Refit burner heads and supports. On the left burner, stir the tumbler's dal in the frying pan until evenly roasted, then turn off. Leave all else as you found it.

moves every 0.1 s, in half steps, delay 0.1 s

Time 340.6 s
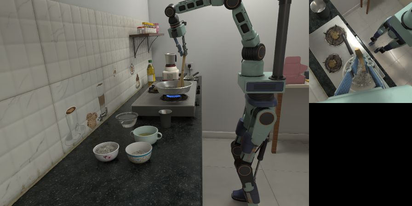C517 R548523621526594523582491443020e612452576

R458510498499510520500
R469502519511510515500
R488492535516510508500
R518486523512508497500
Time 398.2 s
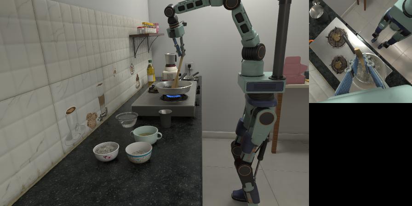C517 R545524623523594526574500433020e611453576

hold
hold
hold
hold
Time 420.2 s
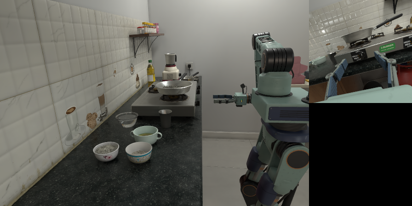C517 R596598591402501521521501598100e655510575

hold
hold
hold
hold
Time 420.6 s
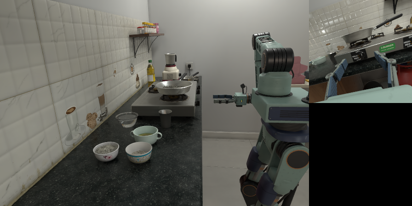C517 R596598591402501521521501598100e655510575

hold
hold
hold
hold
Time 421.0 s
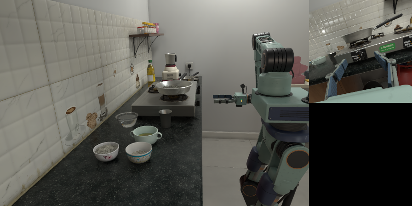C517 R596598591402501521521501598100e655510575

hold
hold
hold
hold
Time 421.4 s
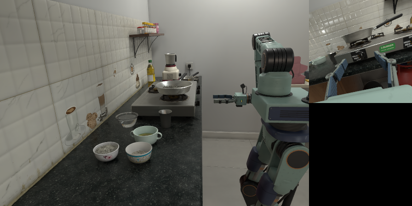C517 R596598591402501521521501598100e655510575

done
